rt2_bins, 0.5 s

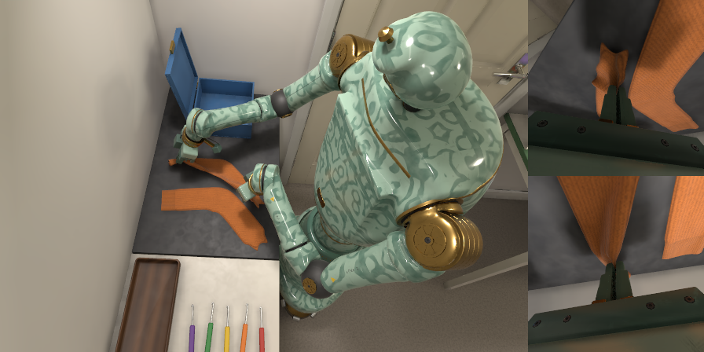R 544 -279 52, 42 -4 -91, 12 99 1, 4. L 334 -117 51, 13 -31 -94, 92 40 0, 3. Base. Camera 461 350 1007, -17 -47 -87, -98 20 8

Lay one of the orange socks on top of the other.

0 128 128 128 127 129 126 242 128 129 128 128 128 128 242 143 199 133
